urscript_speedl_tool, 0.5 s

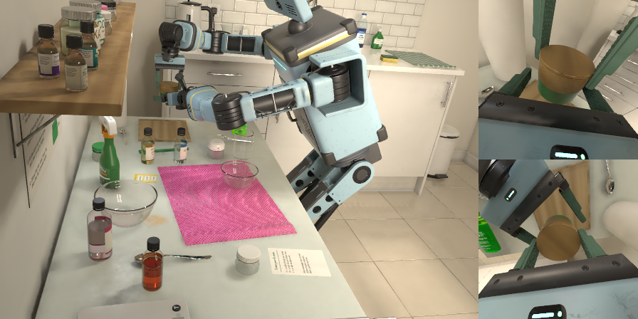R -223 532 1734, 0 100 0, -98 0 -21, 74. L -226 574 1737, -61 24 75, 77 -2 63, 100. Base. Camera 714, 5 43 90, 99 -10 0

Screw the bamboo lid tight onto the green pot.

speedl(in_tool([0.007, 0.007, 0.007, 0.00, 0.00, 0.00]), a=5) # right
rq_move(105) # right
speedl(in_tool([0.006, 0.001, -0.163, -0.01, -0.12, 0.02]), a=5) # left
rq_move(23) # left
set_base([0.000, 0.000, 0.000])
